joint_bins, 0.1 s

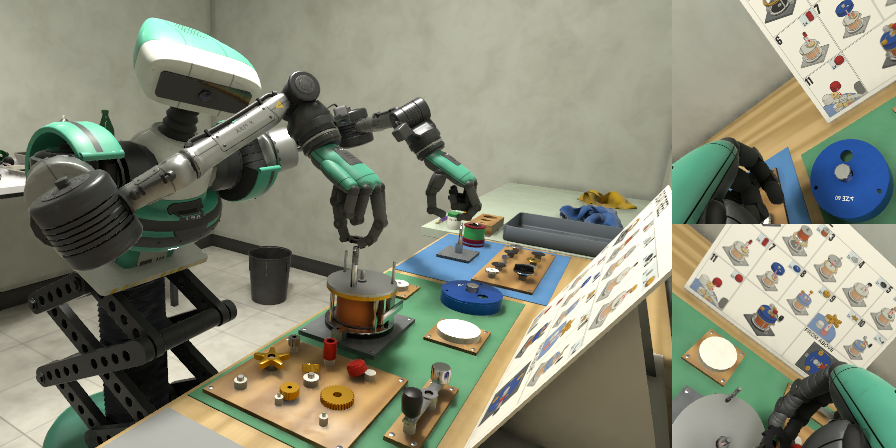R joints 111 31 -61 106 60 -103 63, 587 -58 156, -1 1 -100, 100 0 -1, 20, tips 15 30 124, 24 65 126, 6 64 125, -10 43 56, -22 41 51. L joints 142 57 -103 104 78 -74 54, 638 235 133, 1 1 -100, -100 -10 -1, 9, tips 18 -30 106, 18 -65 108, 7 -44 74, -10 -40 66, -21 -39 59. Torso joints 68. Base. Camera 923 -683 356, -49 83 -25, 85 52 5

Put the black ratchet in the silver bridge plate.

128 128 128 128 128 128 128 15 128 128 128 128 128 128 128 128 128 128 128 128 128 128 128 128 128 128 128 128 128 128 26 128 128 128 128 128 128 128 128 128 128 128 128 128 128 128 128 128 128 128
